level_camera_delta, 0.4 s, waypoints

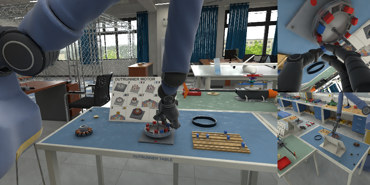R 144 370 878, 14 77 62, -54 -47 70, 0, tips 0 -11 176, 15 12 178, -15 4 175. Base. Camera 441, -1 23 97, 100 4 0

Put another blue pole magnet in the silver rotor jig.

R499511500t500507497i500491496m500499499 B500500500
